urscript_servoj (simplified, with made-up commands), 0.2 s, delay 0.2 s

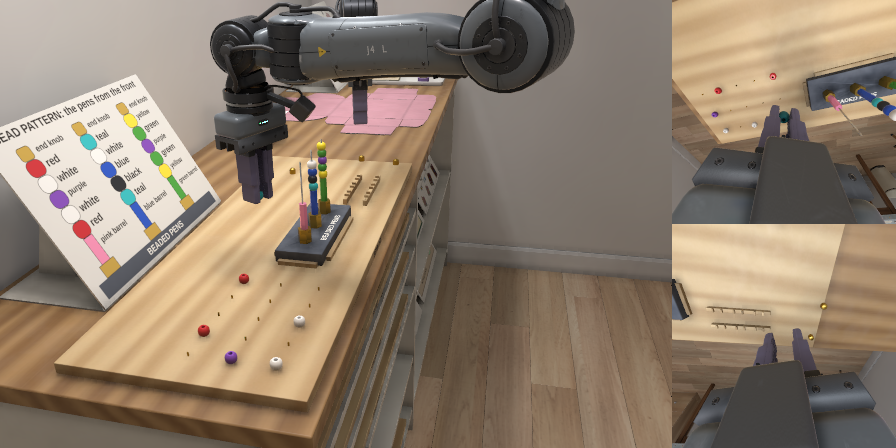R joints -2 48 -27 101 -70 -46 89, 300 -333 149, 0 0 -100, 22 -98 0, 26. L joints -7 3 -22 99 12 -91 -17, 368 136 164, 0 0 -100, -46 -89 0, 15. Torso joints 745. Base. Camera 65 935 502, 21 -88 -42, -98 -21 -4
right: servoj([-0.0282, 0.8432, -0.4714, 1.7568, -1.2235, -0.8073, 1.5617])
right: rq_move(185)
left: servoj([-0.1215, 0.0567, -0.3771, 1.7206, 0.2025, -1.5862, -0.3018])
left: rq_move(215)
set_torso([0.745])
set_base([0.000, 0.000, 0.0000])

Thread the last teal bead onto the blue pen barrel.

right: servoj([-0.0288, 0.8437, -0.4715, 1.7577, -1.2229, -0.8083, 1.5619])
left: servoj([-0.0490, 0.0834, -0.6534, 1.7941, 0.2607, -1.7116, -0.0821])
left: rq_move(225)
set_base([0.000, 0.000, -0.0002])
